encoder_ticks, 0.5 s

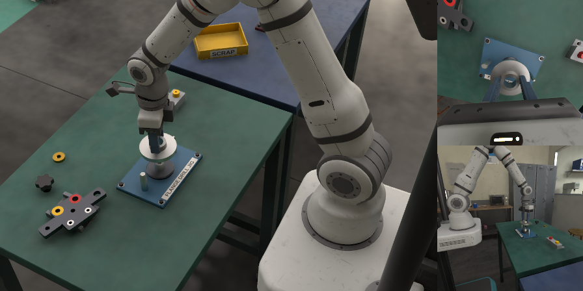R joints 3 26 119 0 35 -23, 512 -23 113, 0 0 -100, 35 -94 0, 40. Torso joints 524. Base. Camera -49 779 1099, 31 -62 -72, -90 -44 0
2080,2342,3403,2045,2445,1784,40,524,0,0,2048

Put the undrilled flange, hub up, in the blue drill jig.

2080,2389,3410,2045,2391,1784,31,525,0,0,2048
